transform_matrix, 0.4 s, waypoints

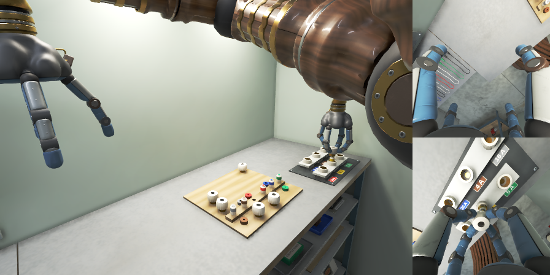R 447 -599 116, -1 0 -100, -99 13 1, 37, tips 0 -28 179, 28 0 179, 0 28 179, -29 0 178. L 578 453 391, 0 0 -100, 0 -100 0, 195, tips 0 110 179, 110 0 179, 0 -110 179, -110 0 179. Base. Camera 95 468 501, 74 -61 -30, -65 -76 -5
right matrix: -0.133 -0.991 -0.009 0.447 -0.991 0.133 0.002 -0.599 -0.001 0.009 -1.000 0.116; gripper: 0.037; thumb: 0.000 -0.028 0.179; index: 0.028 0.000 0.179; middle: 0.000 0.028 0.179; ring: -0.029 0.000 0.178
left matrix: 1.000 -0.001 -0.003 0.578 -0.001 -1.000 0.001 0.453 -0.003 -0.001 -1.000 0.391; gripper: 0.195; thumb: 0.000 0.110 0.179; index: 0.110 0.000 0.179; middle: 0.000 -0.110 0.179; ring: -0.110 0.000 0.179
base: 0.000 0.000 0.000

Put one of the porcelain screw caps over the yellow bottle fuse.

right matrix: -0.105 -0.995 -0.001 0.447 -0.995 0.105 -0.001 -0.606 0.002 0.001 -1.000 0.116; gripper: 0.022; thumb: 0.000 -0.020 0.175; index: 0.016 -0.002 0.173; middle: 0.002 0.016 0.174; ring: -0.019 0.001 0.174
left matrix: 1.000 -0.001 -0.002 0.578 -0.001 -1.000 0.001 0.453 -0.002 -0.001 -1.000 0.391
